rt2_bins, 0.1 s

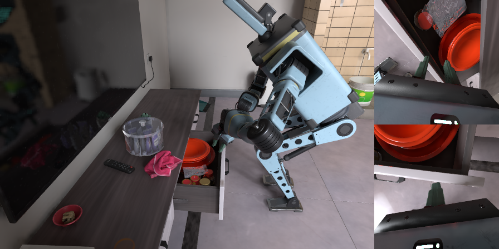R 353 -66 385, 41 13 -90, 32 -95 1, 0. L 413 196 460, 25 -22 -94, 71 -62 33, 38. Base. Camera 404 1342 1182, 13 -88 -46, -99 -13 -3

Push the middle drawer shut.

0 144 128 127 130 120 124 255 128 128 128 128 128 128 168 128 128 128
